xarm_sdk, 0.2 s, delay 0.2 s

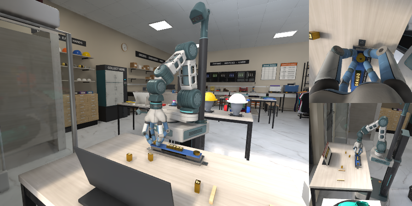R 326 175 54, 0 0 -100, -95 31 0, 34, tips 0 -27 157, 26 0 158, 0 26 157, -26 0 158. Base. Camera 765 706 324, -62 -77 -12, -78 63 1
arm.set_servo_cartesian([325.6, 175.1, 54.0, 179.9, 0.0, -107.8])
arm.set_gripper_position(179)
arm.move_thumb(0.0, -26.6, 157.1)
arm.move_index(25.9, 0.0, 157.6)
arm.move_middle(0.0, 26.1, 157.3)
arm.move_ring(-26.4, 0.0, 157.9)
base.move(0.0, 0.0, 0.0)

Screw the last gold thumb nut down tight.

arm.set_servo_cartesian([325.3, 175.3, 53.9, 179.9, 0.0, -107.8])
arm.set_gripper_position(122)
arm.move_thumb(0.0, -20.7, 157.1)
arm.move_index(20.9, 0.0, 157.6)
arm.move_middle(0.0, 21.1, 157.3)
arm.move_ring(-20.8, 0.0, 157.3)
